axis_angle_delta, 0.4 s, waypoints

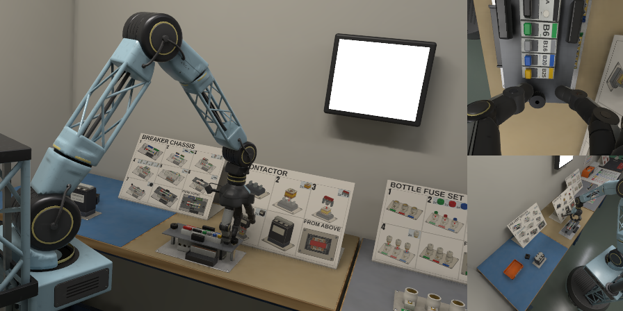R 644 -91 86, 1 0 -100, 94 34 1, 31, tips 0 -29 176, 30 125 157, 0 25 178, -30 125 157. Base. Camera -431 -973 680, 74 63 -23, 66 -74 11

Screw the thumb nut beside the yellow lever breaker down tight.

position: -1.9 -2.6 0.0; rotation: 0.14 -0.33 -0.93 0.3; gripper: 2.9; thumb: 0.0 0.2 -0.1; middle: 0.0 0.0 0.0; ring: 0.0 -0.1 0.1
base: 0.0 0.0 0.1
